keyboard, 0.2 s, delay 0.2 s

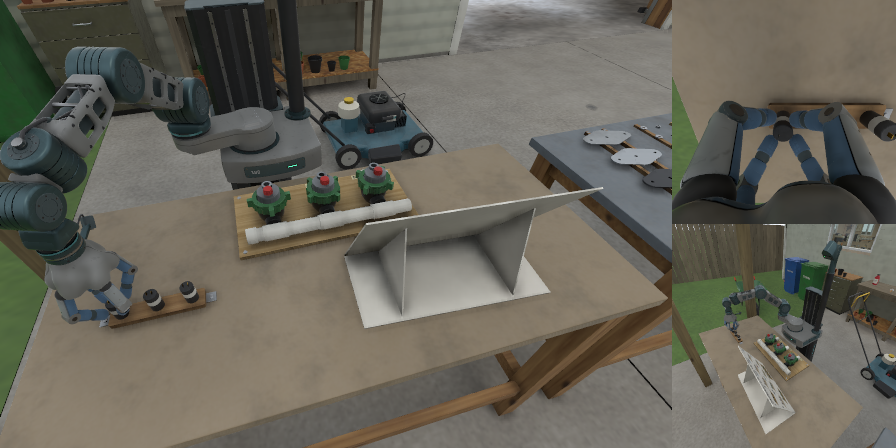R -447 591 359, 0 100 0, 87 0 -49, 32, tips 0 -27 156, 23 0 155, 0 24 156, -25 0 155. Base. Camera 647, -1 72 70, 100 1 0

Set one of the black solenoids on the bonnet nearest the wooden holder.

> z8
